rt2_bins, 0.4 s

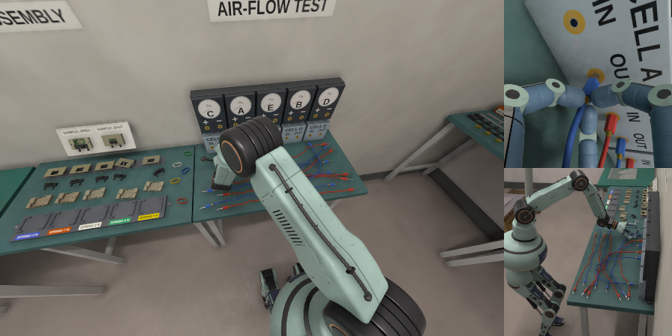R 641 238 45, 94 -7 -34, 17 -78 61, 9, tips 0 -12 133, 11 6 133, -11 6 133. Base. Head -10 54. Camera 46 197 693, 58 -10 -81, -17 -98 0

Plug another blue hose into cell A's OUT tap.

0 128 128 128 128 128 128 251 128 127 128 125 126 128 128 128 128 128 128 128 128 128
